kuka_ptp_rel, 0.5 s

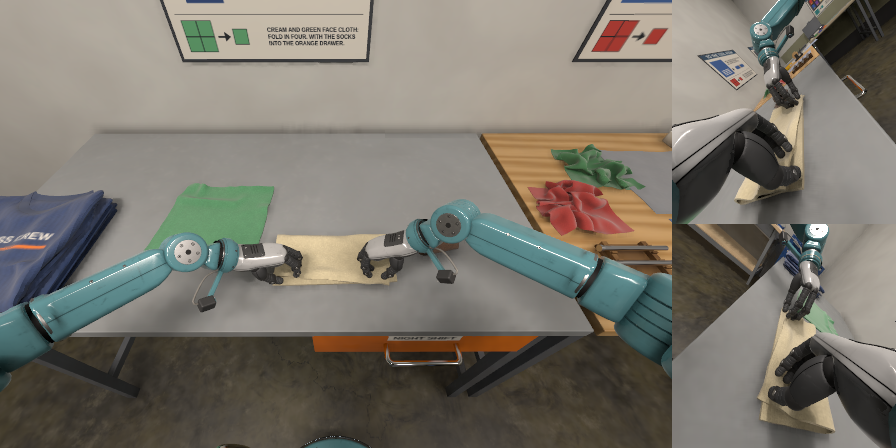R joints 55 35 -70 86 81 -50 -37, 477 -94 841, 1 3 -100, 26 97 3, 17, tips 16 33 124, 21 65 126, 4 64 125. L joints 42 43 -61 92 92 -34 -50, 469 111 843, 12 -29 -95, -36 88 -31, 24, tips 15 -28 124, 21 -66 126, 4 -67 126. Torso joints 346. Base. Head 0 49. Camera 133 0 1399, 66 0 -75, 0 -100 0

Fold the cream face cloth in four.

R: PTP_REL {A1 0.11, A2 0.17, A3 0.18, A4 -0.61, A5 1.04, A6 -0.48, A7 -1.94}
R: GRIP(19.2)
R: SET_thumb({thumb_x -0.6, thumb_y -1.4, thumb_z 0.6})
R: SET_index({index_x -0.8, index_y -1.2, index_z -0.5})
R: SET_middle({middle_x -0.2, middle_y -0.3, middle_z 0.2})
L: GRIP(30.1)
L: SET_thumb({thumb_x 0.0, thumb_y 2.1, thumb_z 0.2})
